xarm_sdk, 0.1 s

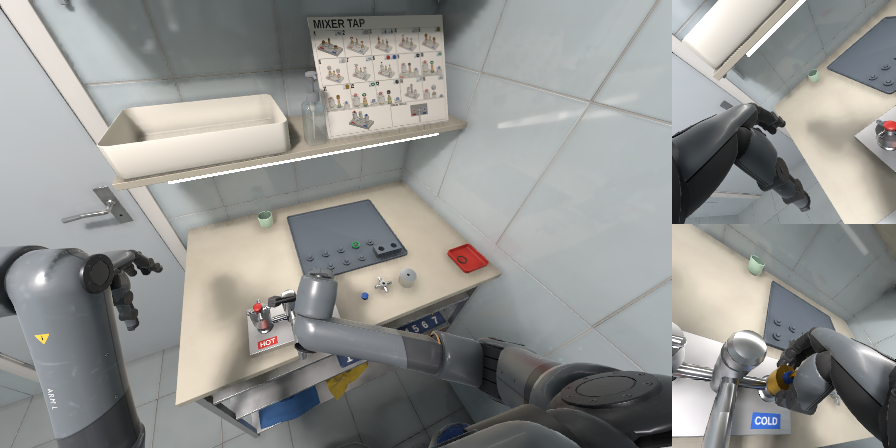R 484 -64 82, 1 1 -100, 95 -30 0, 32, tips 8 21 122, 25 68 124, 6 72 125, -14 43 56. L 469 268 272, 0 0 -100, -100 0 0, 96, tips 17 13 122, 29 -106 123, 6 -107 125, -18 -107 121. Base. Camera 132 -20 682, 71 -19 -68, -26 -96 0
right.set_servo_cartesian([483.7, -64.2, 81.6, 179.9, -0.7, 72.6])
right.set_gripper_position(283)
right.move_thumb(7.6, 21.5, 122.5)
right.move_index(25.4, 67.5, 123.9)
right.move_middle(5.6, 72.4, 125.1)
right.move_ring(-13.6, 42.9, 56.4)
left.set_servo_cartesian([469.1, 267.5, 271.7, 179.8, -0.2, -90.0])
left.set_gripper_position(850)
left.move_thumb(16.9, 12.7, 122.0)
left.move_index(29.1, -106.0, 123.5)
left.move_middle(5.6, -106.9, 124.6)
left.move_ring(-18.0, -107.0, 121.0)
base.move(0.0, 0.0, 0.0)

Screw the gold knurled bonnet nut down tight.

right.set_servo_cartesian([483.0, -68.7, 82.2, 180.0, -0.2, 71.2])
right.set_gripper_position(166)
right.move_thumb(10.1, 27.4, 121.5)
right.move_index(25.4, 65.6, 123.4)
right.move_middle(5.6, 69.4, 124.1)
right.move_ring(-13.4, 42.5, 56.7)
left.set_servo_cartesian([468.2, 266.4, 272.3, 179.9, -0.1, -90.0])
